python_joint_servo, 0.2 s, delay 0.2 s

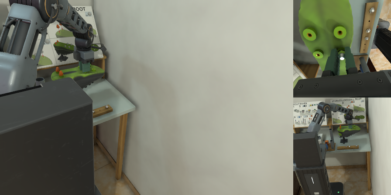R joints 49 34 89 0 57 37, 392 -382 212, -1 0 -100, -100 -8 1, 16. Torso joints 555. Base. Camera -442 12 689, 57 -60 -57, -65 -75 14
arm.servo_j([0.853, 0.601, 1.556, -0.007, 0.992, 0.644])
arm.gripper.move(0.016)
torso.move(0.555)
base.move(0.000, 0.000, 0.000)

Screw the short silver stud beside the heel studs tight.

arm.servo_j([0.853, 0.598, 1.559, -0.008, 0.989, 1.496])
arm.gripper.move(0.006)
